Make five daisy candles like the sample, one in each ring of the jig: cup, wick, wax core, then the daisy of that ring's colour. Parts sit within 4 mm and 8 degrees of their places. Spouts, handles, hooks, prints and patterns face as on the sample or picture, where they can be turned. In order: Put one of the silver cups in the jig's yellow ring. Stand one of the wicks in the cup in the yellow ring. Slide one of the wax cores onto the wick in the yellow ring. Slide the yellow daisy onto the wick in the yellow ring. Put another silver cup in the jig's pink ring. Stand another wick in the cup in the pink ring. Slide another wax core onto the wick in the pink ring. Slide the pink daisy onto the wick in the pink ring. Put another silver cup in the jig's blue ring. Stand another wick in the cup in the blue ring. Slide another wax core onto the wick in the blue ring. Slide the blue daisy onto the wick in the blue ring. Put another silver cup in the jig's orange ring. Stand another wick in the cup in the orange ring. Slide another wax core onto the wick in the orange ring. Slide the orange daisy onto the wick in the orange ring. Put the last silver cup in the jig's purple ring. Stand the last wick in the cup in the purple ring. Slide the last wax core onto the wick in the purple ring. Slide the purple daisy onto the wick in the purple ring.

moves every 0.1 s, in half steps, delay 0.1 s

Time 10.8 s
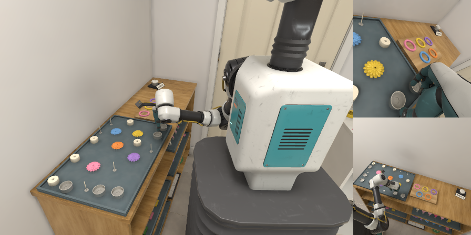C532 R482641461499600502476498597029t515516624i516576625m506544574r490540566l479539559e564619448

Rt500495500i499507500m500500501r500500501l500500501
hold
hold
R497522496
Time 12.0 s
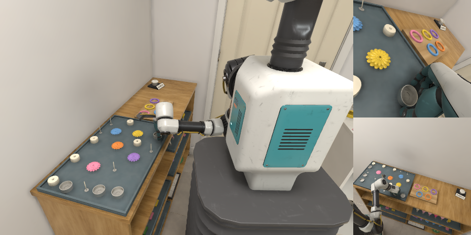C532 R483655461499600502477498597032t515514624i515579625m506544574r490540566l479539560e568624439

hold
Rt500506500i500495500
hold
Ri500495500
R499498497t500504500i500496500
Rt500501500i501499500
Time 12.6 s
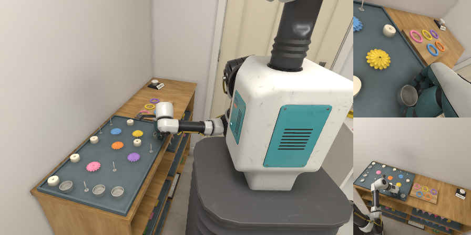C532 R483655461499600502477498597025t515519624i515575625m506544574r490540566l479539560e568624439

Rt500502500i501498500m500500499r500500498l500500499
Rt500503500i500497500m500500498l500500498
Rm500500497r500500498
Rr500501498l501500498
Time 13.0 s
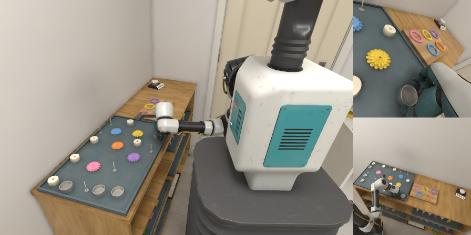C532 R483655461499600502477498597025t515519625i515575625m506544572r490540564l478539558e568624439

hold
hold
R497482501m500500499
R495466506
R480450530
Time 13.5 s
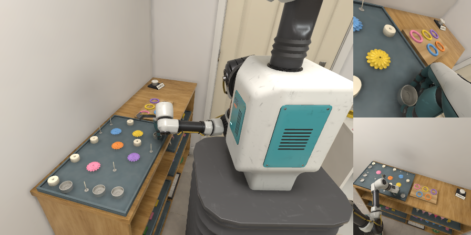C532 R483655461499600502477498597025t515519625i515575625m506544571r490541563l479539557e568624440

R464448558
R455446580
R455454589
R456466596
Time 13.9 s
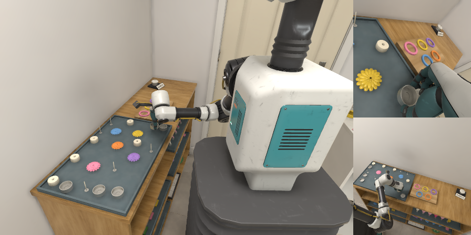C532 R478646469499600502477498597025t515519625i515575625m506544570r490541563l479539557e562611458

R459480600
R463490605
R468496607
R474498610
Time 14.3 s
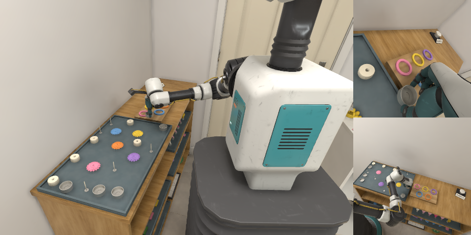C532 R468641492500600502477498597025t515519625i515575625m506544570r490541563l479539557e556593472

R478500610
R485508609
R491520607
R495530603
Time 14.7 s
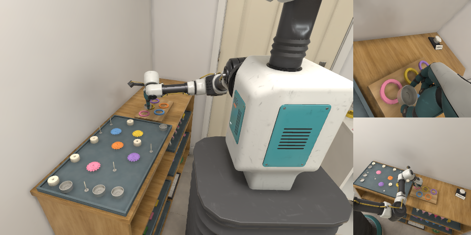C532 R463641512499600502477498597025t515519625i515575625m506544570r490541563l479539557e550592473

R499534591
R502530566
R503522538
R504512515
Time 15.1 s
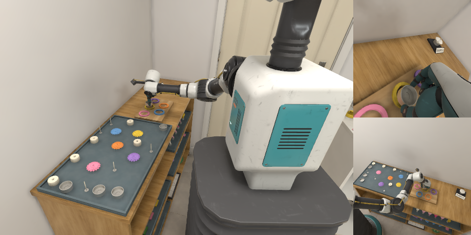C532 R462647534499600501478499597025t515519625i515575625m506544570r490541563l479539557e540597469

hold
hold
hold
hold
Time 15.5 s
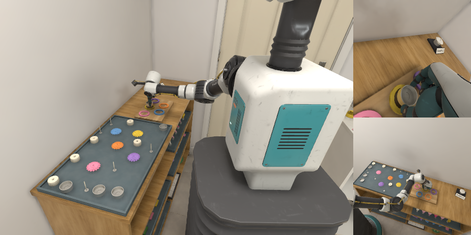C532 R462649537499600502477498597025t515519625i515575625m506544570r490541563l479539557e538598467

hold
hold
R504494497
hold
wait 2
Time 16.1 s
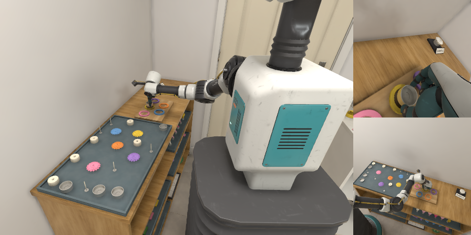C532 R463649536499600502477498597025t515519625i515575625m506544570r490541563l479539557e539597468

R502506496
R502514496
R502518496
R502512496t500502500
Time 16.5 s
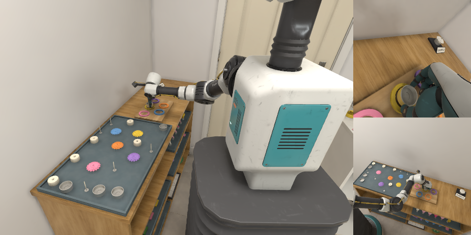C532 R463651536499600502477498597025t515519625i515575625m506544570r490541563l479539557e538598467

R500506496t500501500i500499500
Rt500499500i500501500
Rt500497500i500504500
Rt500495500i500505500
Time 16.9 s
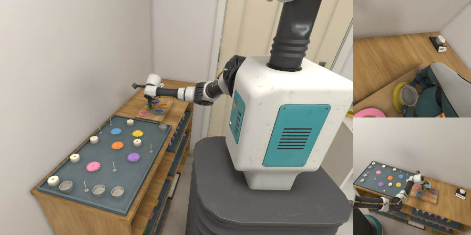C532 R463653536499600502477498597026t515519625i515576626m506544570r490541563l479539557e537600466

hold
Rm500500502r500500502l500500501
Rm500500503l500500502
Rm500500503r500500502
Ri500499500m500500502r500500502l500500502
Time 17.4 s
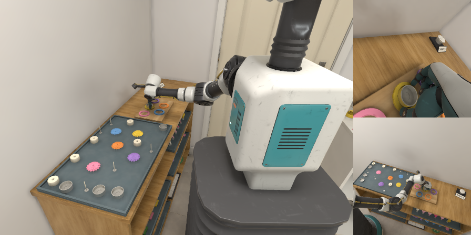C532 R462653536499600502477498597032t515514625i515580626m506544572r490541564l479539558e537600466

hold
Rm500500501
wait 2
R500480496
R496466491500498500500t500506500i500494500
R478456469502496501500t500512500i500488500
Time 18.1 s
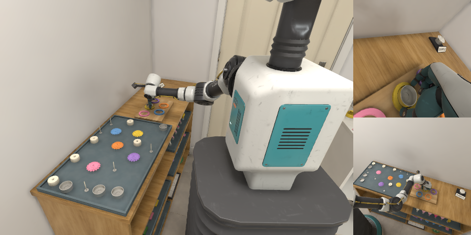C532 R462651536499600502477498597032t515514625i515579626m506544574r490541566l479539560e537599466

R460458442502494501500t500512500i500487500
R443462422502492501500t500512500i501488500
R435470416503492499500t500505500i500493500
R432480412503492499500t500505500i500495500
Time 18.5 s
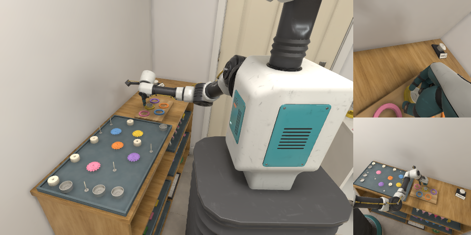C532 R455645527499600503473496596013t515526625i515566626m506544574r490541566l479539560e536600465

R433488410502490501500t500502499i500496499
R434494413502490501500t500508498i501492498m500500499r500500498l500500499
R434496413502490501500t500502500i500501500m500500501r500499500l501500500
R434496413502490501500i500502500
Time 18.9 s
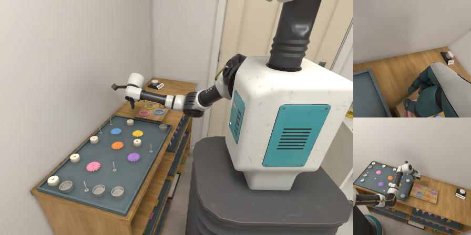C532 R440642507498600505467495594002t515533624i516557625m506544574r490541565l479539559e526608454

R433494410502490501500m500500501r500500501
R433494410502492501500t500499500
R435494411502492501500
R435496411502490501500
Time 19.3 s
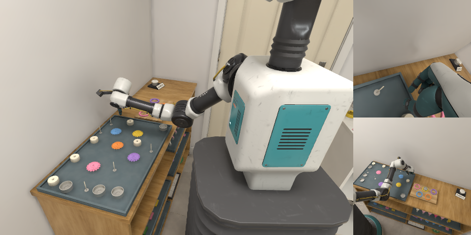C532 R428642491498600506461493592005t515532625i516560625m506544575r490540566l479539560e514612440

R434496413502490501500
R437494417502492501500
R441494421501492503500
R458496441501494503500
